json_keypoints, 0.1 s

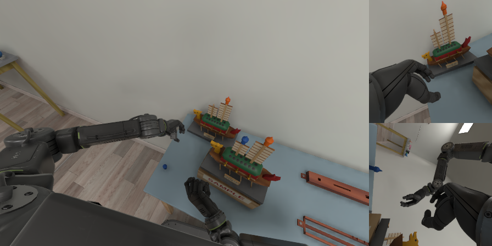R 303 17 182, 98 18 -12, -10 88 46, 10, tips 15 23 91, 15 56 92, 5 36 62, -9 34 55, -18 33 50. L 476 132 149, -1 -32 -95, -99 11 -2, 34, tips 13 -15 104, 20 -62 105, 5 -62 105, -8 -34 56, -18 -33 50. Base. Head 15 52. Camera 125 19 714, 59 15 -79, 25 -97 0
{"right": {"points": [186.3, -3.9, 197.3, 305.0, 3.7, 175.3, 302.0, 30.6, 189.4], "thumb": [14.6, 23.0, 90.6], "index": [15.0, 55.8, 91.9], "middle": [5.4, 36.4, 62.2], "ring": [-8.7, 34.2, 55.5], "little": [-18.1, 32.9, 49.7]}, "left": {"points": [477.7, 170.1, 262.8, 449.8, 134.7, 148.4, 503.1, 129.0, 149.8], "thumb": [12.7, -15.3, 104.5], "index": [19.7, -61.7, 105.4], "middle": [4.9, -61.5, 105.1], "ring": [-8.1, -34.2, 55.5], "little": [-17.9, -32.6, 49.7]}, "base": [0.0, 0.0, 0.000], "head": [0.254, 0.909]}

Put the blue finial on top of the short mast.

{"right": {"points": [186.2, -4.0, 197.2, 304.9, 3.5, 175.2, 301.9, 30.4, 189.4], "thumb": [15.0, 23.3, 90.6], "index": [15.0, 55.9, 92.0], "middle": [5.4, 36.5, 61.6], "little": [-17.4, 33.0, 49.1]}, "left": {"points": [422.2, 196.3, 233.5, 394.4, 164.5, 118.0, 448.0, 161.1, 118.5], "thumb": [12.7, -15.9, 104.4], "index": [19.7, -62.6, 105.4], "middle": [4.9, -62.4, 105.1], "ring": [-8.2, -34.4, 55.6], "little": [-17.5, -32.7, 48.9]}, "base": [-0.1, -0.2, 0.000]}
